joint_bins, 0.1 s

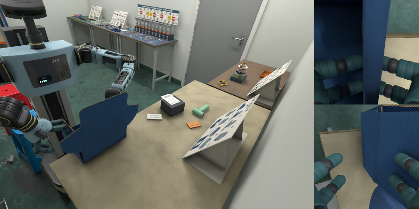R joints 92 56 -87 104 108 -75 -42, 477 -151 934, 1 42 -91, 3 91 42, 69, tips 18 -40 125, 19 45 124, -19 41 124, -19 -40 124. L joints 84 37 -95 96 85 -82 -31, 482 130 816, 0 0 -100, 1 100 0, 4, tips 19 11 107, 19 -9 105, -19 -9 105, -19 10 106. Torso joints 618. Base. Camera 1045 -247 1460, -50 64 -58, 75 65 7

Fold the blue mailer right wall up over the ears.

129 122 127 128 124 128 133 150 128 128 128 128 127 128 128 128 128 128 128 128 128 128 128 128 128 128 128 0 128 128 128 128 128 128 128 128 128 128 128 128 128 128 128 128
